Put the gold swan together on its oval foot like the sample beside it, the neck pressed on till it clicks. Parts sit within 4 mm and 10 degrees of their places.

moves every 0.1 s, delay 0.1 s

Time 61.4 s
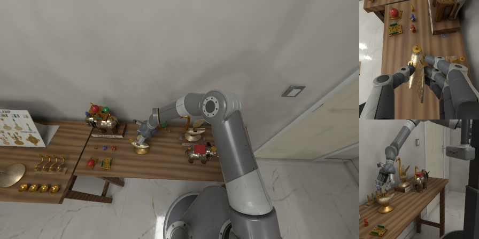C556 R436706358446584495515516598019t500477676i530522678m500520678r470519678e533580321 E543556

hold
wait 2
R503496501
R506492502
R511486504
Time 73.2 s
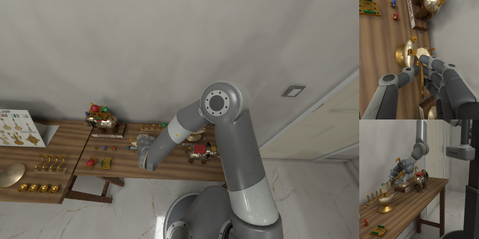C556 R446694342466574559525447581000t500489675i530509678m500512678r470508678e530566312 E543556

Rt500517492i500491497m500488495r500492497
hold
Ri500491496
hold
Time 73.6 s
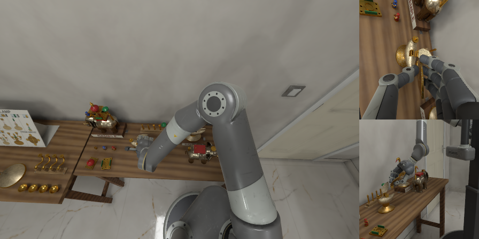C556 R445695341466574559525447581000t500489675i530509678m500511678r470508678e529566313 E543556

hold
R494502502499500497500
R486504504497500494500
R477506506496500490500
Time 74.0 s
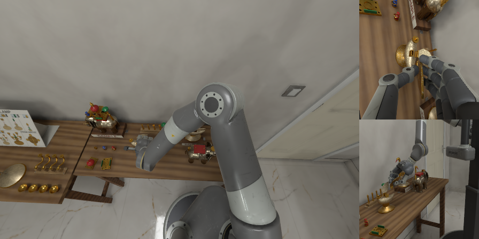C556 R443696342468575558524447582000t500489675i530509678m500511678r470508678e527566312 E543556

R473508507496500488500
R475507505496500490500
R483505504497499493500
R492504502498499496500
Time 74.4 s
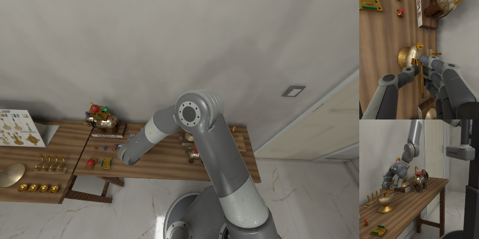C556 R433699345480583553515449585000t500489675i530509678m500511678r470508678e514568308 E543556

R498505500
R501505500
R501504500
R501504502
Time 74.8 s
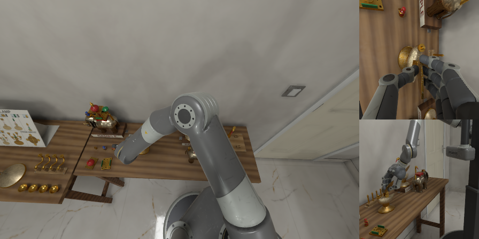C556 R432701345482584552514450586000t500489675i530509678m500512678r470508678e511570309 E543556

R500504503
R500504504
R500504504e502505504
R501505503501501503500e504506506
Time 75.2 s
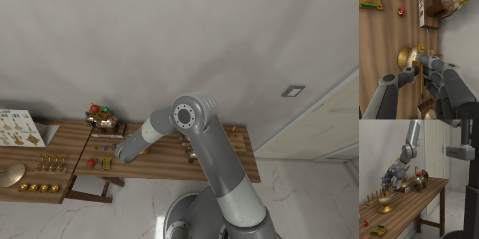C556 R432702346482584552514450585000t500489675i530509677m500512678r470508678e511571309 E543556

R501503501502500507500e506503505
R503502499503500510500
R504503497504500511500
R504504498503499509500
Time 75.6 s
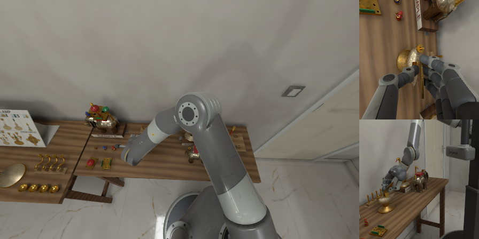C556 R432703346473579555520449584000t500489675i530509677m500512678r470508678e514573311 E543556

R504503498502499507500
R502501499501500505500
hold
hold
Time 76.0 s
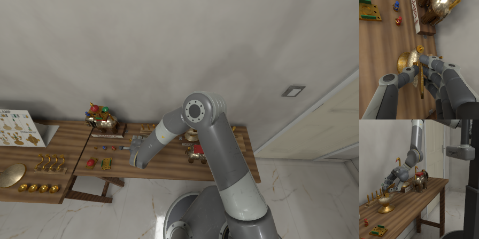C556 R433704345466575557524449582000t500489675i530509677m500512678r470508678e519576315 E543556

hold
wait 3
R500502499502500499500
R500504498505500498500
R498505497507500497500
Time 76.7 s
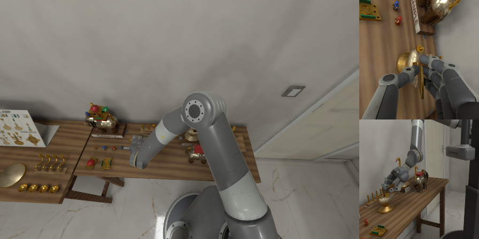C556 R433705345466575557524448582000t500489675i530509677m500512678r470508678e518576315 E543556

R497504496508500496500t500512494i500494497m500490496r500494497
R499503498506500497500t500504498i500498499m500497499r500498499
Rt500499500i500501500m500501500r500501500
Rt500498500i500501500m500502500r500503500
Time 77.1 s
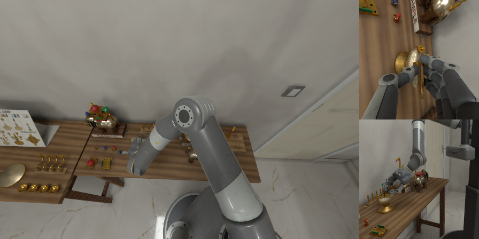C556 R433706345470570565521438576000t500489675i530510678m500512678r470508678e512579313 E543556

Rt500496500i500502500m500503500r500504500
Rt500495500i500503500m500504500r500504500
Rt500491500i500509500m500508500r500511500
Ri500510500r500509501
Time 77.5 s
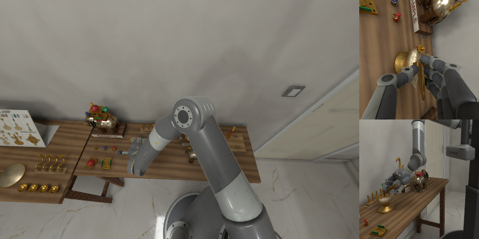C556 R433706345470570565521438576006t500486675i530513678m500516678r470512678e512579313 E543556

Ri500507500m500503500r500507500
Ri500502500r500502500
hold
Rm500499500
hold
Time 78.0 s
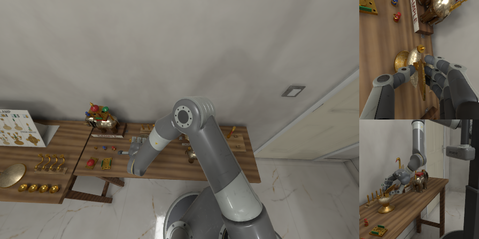C556 R433706345470570565521438576019t500478675i530520678m500520678r470520678e511579313 E543556

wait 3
R502496497
R504492494
R507486490
R509480487
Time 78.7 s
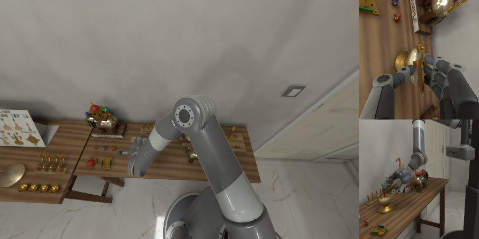C556 R434704343470570565521438576018t500478675i530520678m500520678r470520678e512577312 E543556

R512473484
R513469482e513470487
R512468484e513471486
R510471487
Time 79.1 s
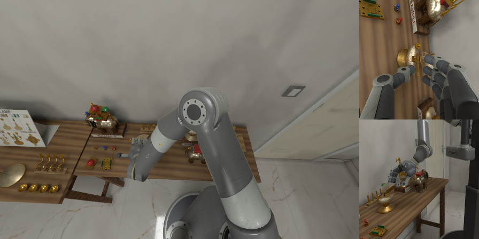C556 R439691335469570565521438576018t500478675i530520678m500520678r470520678e516566308 E543556

R506478491
R504485494
R502492497
hold
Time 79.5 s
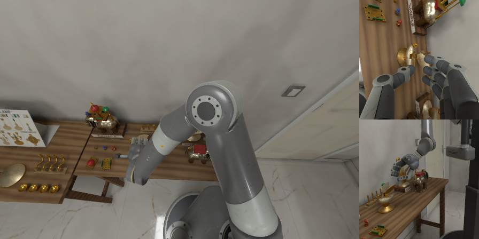C556 R442683332469570565521438576018t500478675i530520678m500520678r470520678e520556302 E543556

hold
hold
hold
B497500498
B488500492
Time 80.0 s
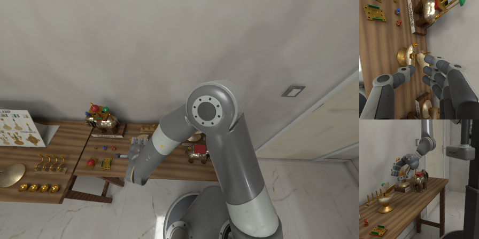C556 R442683332470570565521438576018t500478675i530520678m500520678r470520678e520555301 E543556

B476500484
B464501476
R499499499 B454501469
B447502465
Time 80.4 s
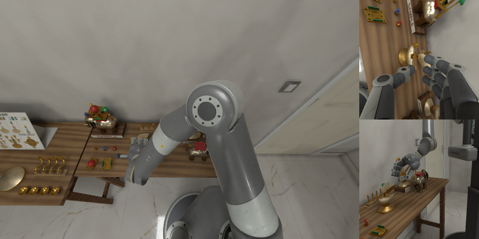C556 R442683332470570565521438576018t500478675i530520678m500520678r470520678e520555301 E543556

R500500500 B442502461
B439502460
B439502460
B442502461
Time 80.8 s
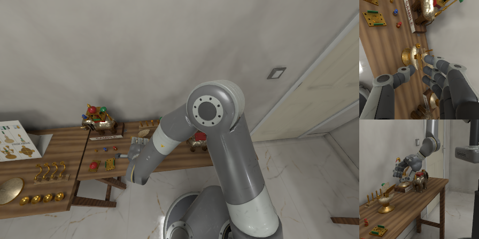C556 R442683332470570565521438576018t500478675i530520678m500520678r470520678e520555302 E543556

B447502465
B455502470
B465501477
B477501486
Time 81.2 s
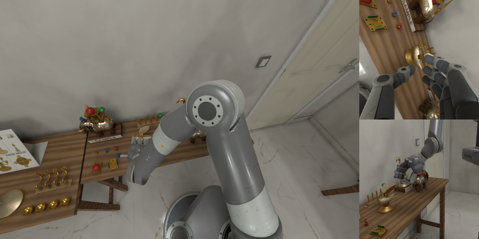C556 R442683332470570565521438576018t500478675i530520678m500520678r470520678e521555302 E543556

R500500500 B489500494
hold
hold
hold
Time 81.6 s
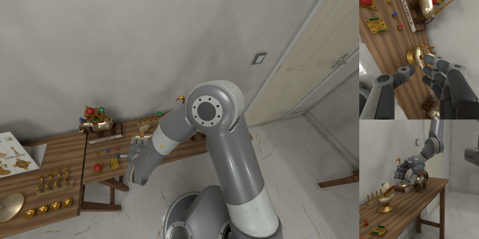C556 R442683332470570565521438576018t500478675i530520678m500520678r470520678e520555302 E543556

hold
R505499503500500501500t500497500i500502500m500502500r500502500
R513498507499501502500t500490500i500509500m500509500r500510500
R523497513498501504500m500509500
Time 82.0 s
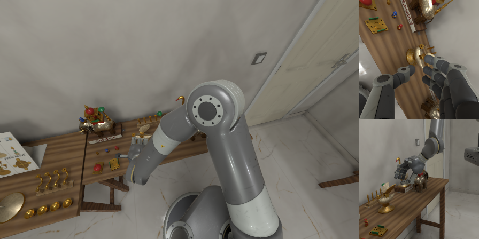C556 R443682332469570565521438576019t500478675i530521678m500520678r470520678e521555302 E543556

R530497517497501506500
R538496522497501507500r500503500
R543495526497501508500e554495506
R545495526496502508500e559498505
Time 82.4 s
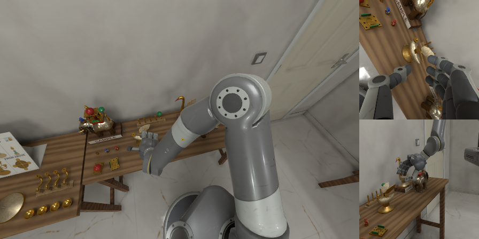C556 R455681340465569563527443578037t500469675i530529678m500529678r470529678e535552303 E543556

R545496526496502508500
R544496527497501509500
R544496526498501509500
R545495526498502509500
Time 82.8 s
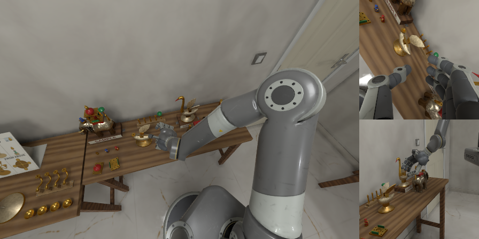C556 R475679352458568560536452580037t500468675i530529678m500529678r470529678e562552304 E543556

R545495526498502509500
R545496527498502509500
R545497527498502509500
R544496526499501509500
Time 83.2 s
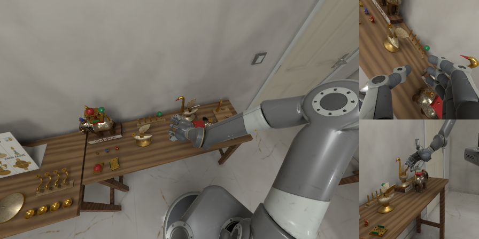C556 R495677363451564559545460580037t500468675i530529678m500529678r470529678e588557299 E543556

R544496526499501509500
R545496527499502509500
R545497527500502509500
R544497526500502509500
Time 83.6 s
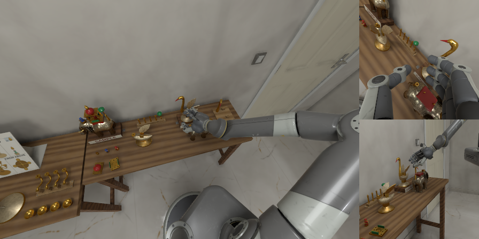C556 R515675375444558559551468580037t500468675i530529678m500529678r470529678e613570290 E543556

R544497526500502510500
R544497526500502510500
R545497526500502509500
R544496526501502509500
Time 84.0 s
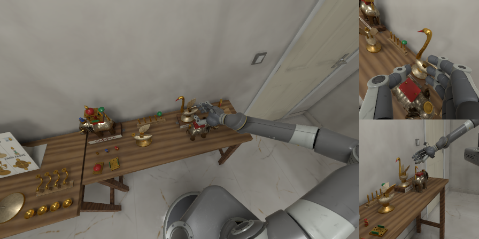C556 R535674387438550561558476578037t500468675i530529678m500529678r470529678e632590278 E543556

R543496526501502509500
R544497526501502509500
R544497526501502509500
R544497526501503509500
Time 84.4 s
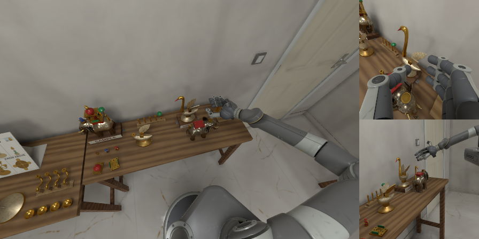C556 R555672398434541563562484576037t500468675i530529678m500529678r470529678e639610271 E543556

R543497526502503509500
R544497526502502509500
R544497526502502509500
R543497526503503509500
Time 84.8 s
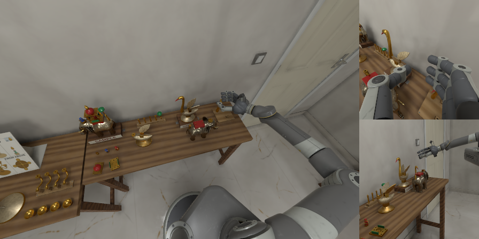C556 R575670410431530566567491574037t500468675i530529678m500529678r470529678e639625270 E543556

R542498525503503509500
R538498523503503508500
R532498520502502506500
R523498514501502504500
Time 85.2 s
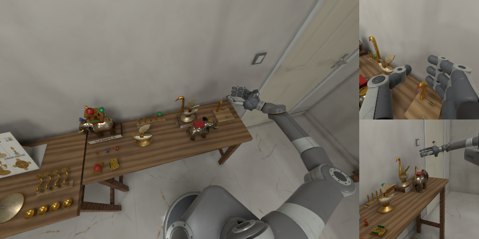C556 R593669421430518569570498572037t500468675i530529678m500529678r470529678e634635277 E543556

R514498509501502503500
R507499504
hold
hold
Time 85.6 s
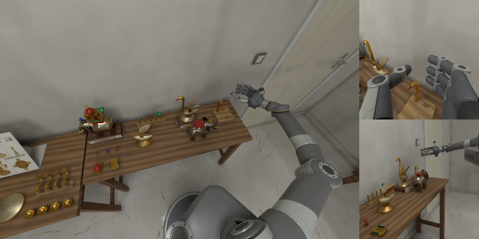C556 R601668426430514570571500571037t500468675i530529678m500529678r470529678e631636282 E543556

hold
hold
hold
R499500500
hold
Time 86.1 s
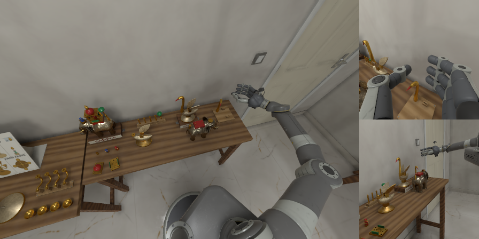C556 R601668425430514570571500570037t500468675i530529678m500529678r470529678e631637282 E543556

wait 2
R500501500
R500505500e500507500
R500510500e500512500
R500515500e500516500
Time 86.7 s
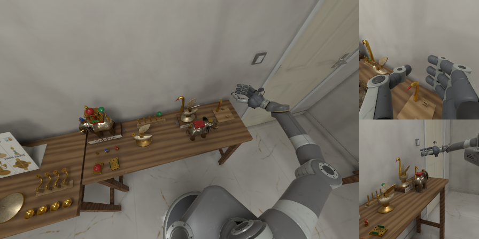C556 R600668426430514570571500570037t500468675i530529678m500529678r470529678e631637282 E543556

R500518500e500519500
R500523500e499522501
R500524500e499522501
R500523500e499521501
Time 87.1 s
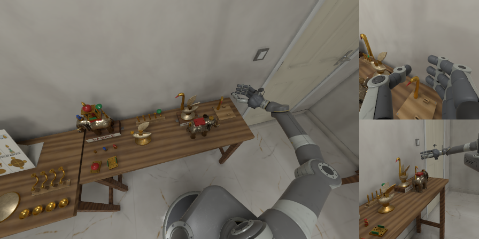C556 R600669426430514570571500570037t500468675i530529678m500529678r470529678e631637282 E543556

R500519499e500519500
R500516499e501517499
R500518500e500518500
R500519500e500519501
